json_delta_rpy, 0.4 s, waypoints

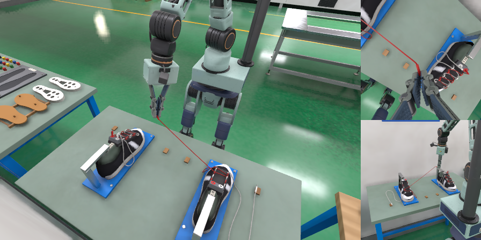R 501 -73 266, 20 -7 -98, 75 -63 20, 4. Base. Camera 892 206 698, -64 -30 -71, -44 90 2

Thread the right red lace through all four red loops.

{"arm": {"position": {"x": -14.9, "y": -101.5, "z": 69.0}, "rotation": {"roll": 3.1, "pitch": 6.9, "yaw": -17.6}, "grip": 0.00}}
